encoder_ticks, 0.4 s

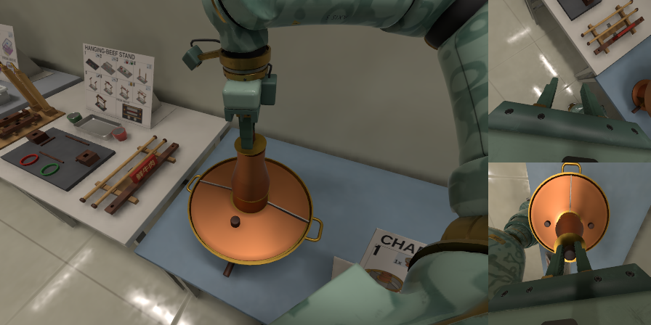R joints 122 45 -97 117 150 -115 57, 396 -182 379, -3 -4 -100, 80 -60 0, 20. L joints 55 78 -36 130 105 -99 67, 447 338 323, 46 -9 -88, -18 -98 0, 44. Torso joints 331. Base. Head -28 47. Camera 139 -37 627, 60 -32 -73, -47 -88 0
3436,2556,947,3385,3751,735,2697,20,2673,2930,1641,3522,3245,919,2813,44,331,0,0,2048,1729,2582

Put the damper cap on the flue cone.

3395,2617,991,3438,3674,799,2668,0,2673,2929,1641,3521,3245,918,2813,44,331,0,0,2048,1730,2582
